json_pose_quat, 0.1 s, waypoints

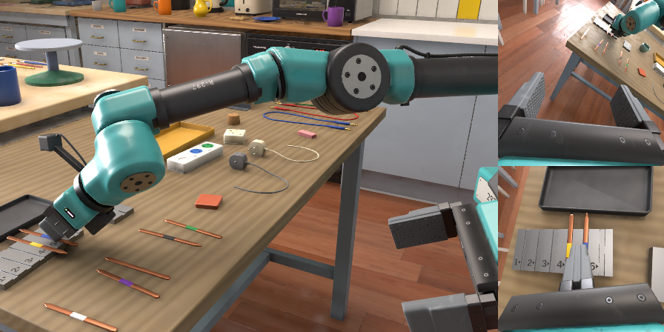R 943 18 833, 72 -17 -67, -24 -97 0, 0. L 493 301 944, 91 -22 -36, -14 -96 25, 94. Camera 659 683 1214, -3 -92 -39, -100 3 1
{"right": {"position": [0.943, 0.018, 0.833], "rotation": [0.047, 0.907, -0.110, 0.404], "gripper": 0.000}, "left": {"position": [0.493, 0.301, 0.944], "rotation": [0.145, 0.823, 0.013, 0.549], "gripper": 0.094}}

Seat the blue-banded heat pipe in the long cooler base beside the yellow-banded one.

{"right": {"position": [0.942, 0.019, 0.840], "rotation": [0.049, 0.906, -0.115, 0.404]}}
